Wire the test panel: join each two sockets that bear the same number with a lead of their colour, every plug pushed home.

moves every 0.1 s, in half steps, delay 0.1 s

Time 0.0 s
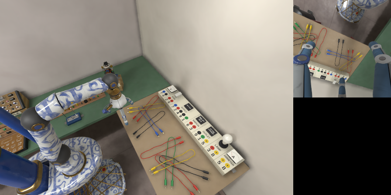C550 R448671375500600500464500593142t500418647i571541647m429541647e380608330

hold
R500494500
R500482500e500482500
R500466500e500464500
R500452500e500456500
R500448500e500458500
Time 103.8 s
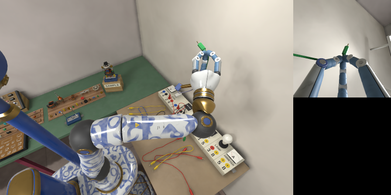C550 R545576364523477595498403477000t500494646i506504646m494507646e449589300

hold
hold
R496500500500498500500
R478506499500488504500
R458512497498480508500
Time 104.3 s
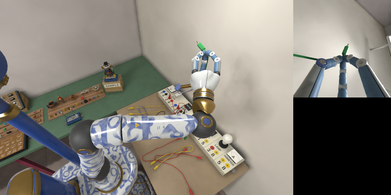C550 R544576364521477595499403477000t500494646i506504646m494507646e449589300

R449514497494474510500
R449514497493470512500
R454514497495466513500
R455514498495464513500
R446516498494462515500
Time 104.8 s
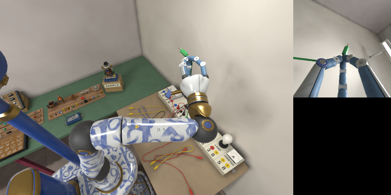C550 R530580363498482598516403483000t500494646i506504646m494507646e449589299

R436518499494460515500
R423522498493458517500
R411526499491458516500
R407528499492458514500
R410526498493458517500
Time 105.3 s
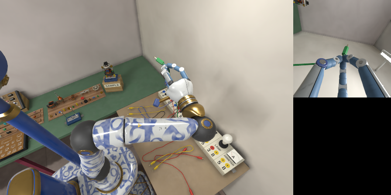C550 R508586362465485592534406498000t500494646i506504646m494507646e450589299

R428522499494462515500e498500487
R441520499493466512500e509504468
R447516496493466512500e515508460
R453512499495464513500e528512458
R457510499495462513500e538516460
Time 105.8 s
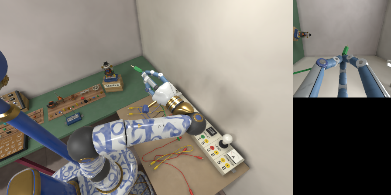C550 R489592361438483577545412517000t500494646i506504646m494507646e449590294

R460510498495462513500e541518463
R460512498493464512500e540518469
R461512501493468512500e536518476
R465510501493470512500e533518482
R474508502494474510500i490494494m509492494e538522485
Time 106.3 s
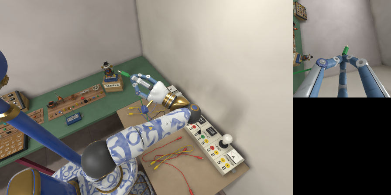C550 R476595361417477551546420539000t500494646i506504646m494507646e461595285

R483506502497478510500t500504498i493496496m505494496e536522485
R491502500t500502499i495497497m503495497e523512492
R498500499
Rm504495497
hold
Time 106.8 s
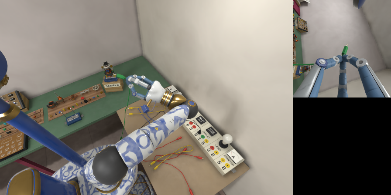C550 R474595360414474543546423544000t500493646i507503646m493506646e466598283

R502508501501500498500
R500532500501498494500e525520484
R503556499504498489500e545538468
R510574499507496479500t500504498i494497496e562552466
R513586501509494466500t500505498i493496496m506494496e569562470
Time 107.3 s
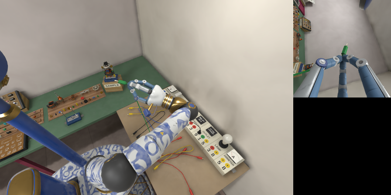C550 R474605360411478541540419543000t500493646i507503646m493506646e472602279

R517594503513494459500t500506497i492496495m507493495e561556486
R522594501516494454500i490495495m508493495e543538505
R528590499516492451500t500507497i489494494m509492494e526518519
R534584501514492450500t500508496i489494493m510492493e516508525
R538578501515492449500e513508521
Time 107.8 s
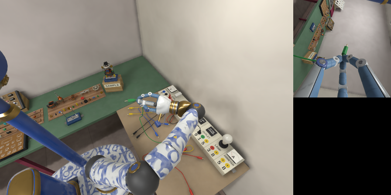C550 R481633360406513533497405530000t500493646i506503646m494506646e487616279

R542572498516492450500
R547568498516492450500e501494519
R549566498515492449500e484472532
R551562499515492449500e466452550
R554558498517492448500e456444558
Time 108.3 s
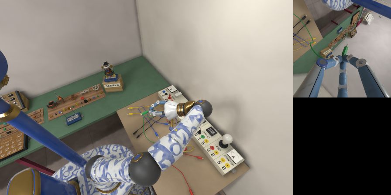C550 R494652360417546531456411514000t500494646i506503646m494506646e488615284

R557554497517492448500e456450555
R557552495516492447500e459460546
R559552496516492447500e464468537
R559552496517492448500e469474526
R562552495517492448500e473480515
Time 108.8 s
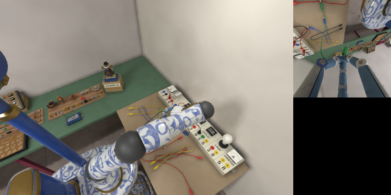C550 R512670359446576536417445494000t500494646i506503646m494506646e477603298

R564552496515492449500e478484506
R565552497516494450500e483488506
R570554498518494451500e484490512
R573554497516494450500e491494516
R577556497516494451500e500500516
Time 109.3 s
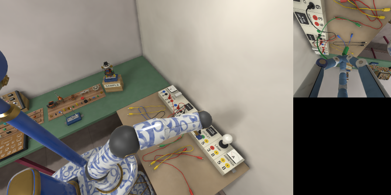C550 R530684358478586545403485481000t500494646i506503646m494506646e474601300

R580558496516494454500e515510515
R585560499514496458500e528520511
R589560504511498463500
R595560507509498471500
R596562512
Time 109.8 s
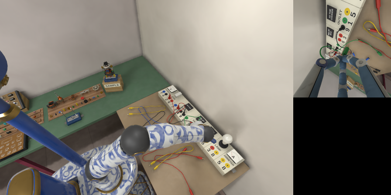C550 R554701359506583556407524474000t500494646i506503646m494506646e481606303

R592566516503504495500e569578529
R569566520
R543562517e540558527
R522550510e525540521
R509536505e513522510
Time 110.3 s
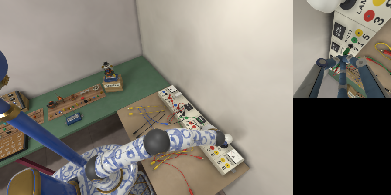C550 R572718363510582557408529474000t500494646i506503646m494506646e497625309

R503520502t500505497i492495495m507493495
R500508500t500503498i495497497m504495497
R500502500t500503499
hold
hold
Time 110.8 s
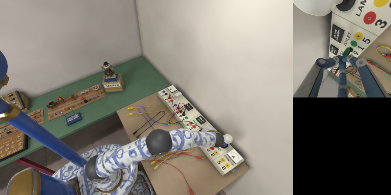C550 R573722363511581557408529476000t500493646i507503646m494506646e499628310

R500500500
R498510495498500499500
R498520492497500498500
R498518492
R498510495
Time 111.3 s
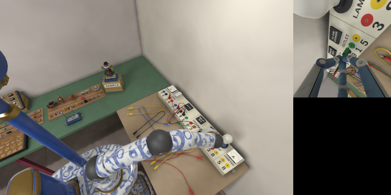C550 R573725362511582556408529475000t500493646i507503646m494506646e500629310

hold
hold
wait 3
R498500499
R497502498
R496502500
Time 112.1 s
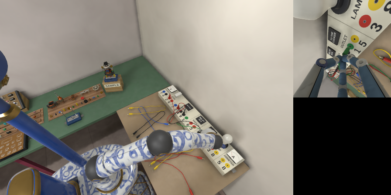C550 R572726362511582556408530475000t500493646i507503646m494506646e500629309

R496502503
R498504503
R500506504
R500506504
R498504503499500502500
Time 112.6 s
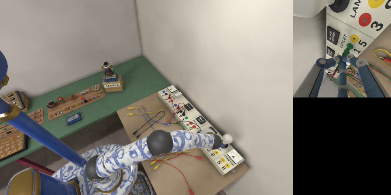C550 R572727362511582556408530475000t500493646i507503646m494506646e500629310

R500506500
R501508498
R501506498
hold
Rt500504498i494497497m505495497
Rt500505498i492496496m506494496
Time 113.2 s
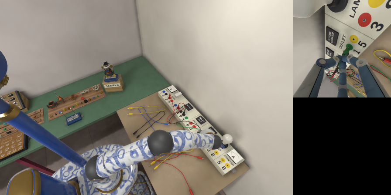C550 R572728362511582556408529475000t500493646i507503646m494506646e501631310

Rt500506497i491495495m507493495
Rt500507496i490495494m508493494
Rt500509495i488493492m511491492
R500506500t500512494i484491490m515489490
R500510500497500501500i484491489
R500512500t500512493
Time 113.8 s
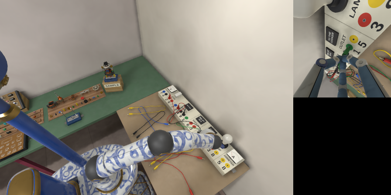C550 R572729362511582556408529475000t500493646i506503646m494506646e501631310

R500512500496500500500m515489489
R501510498490500501500
R501510498484500505500
R500514500481500505500e495508545
R500516500484500505500e495510543
